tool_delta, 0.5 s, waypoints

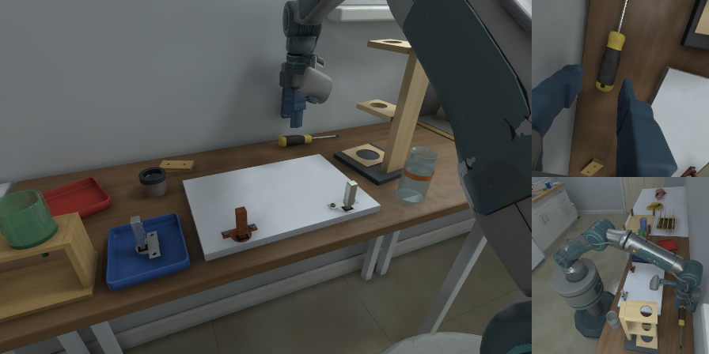R 83 297 753, 0 100 1, 35 0 -94, 49. Base. Camera 378, 0 53 85, 100 -1 0

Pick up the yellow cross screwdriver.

R497496573500500500497 B500500500
